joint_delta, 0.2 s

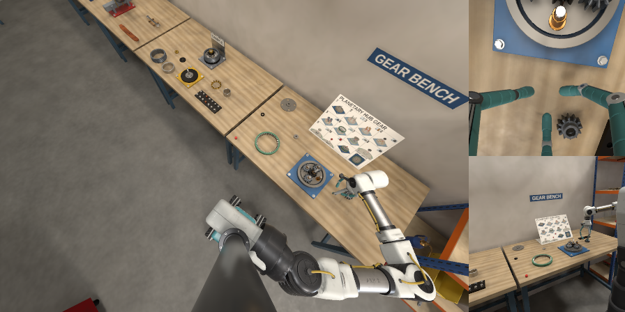R joints 70 62 -87 106 77 -79 75, 537 -356 76, 0 0 -100, 87 -50 0, 44, tips 0 -28 199, 25 14 199, -24 14 199. Torso joints 474. Base. Camera 22 24 1124, 29 22 -93, 60 -80 -1

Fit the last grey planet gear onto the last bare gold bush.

R496489510380516517463499t500500500i500500500m500500500 B500500500
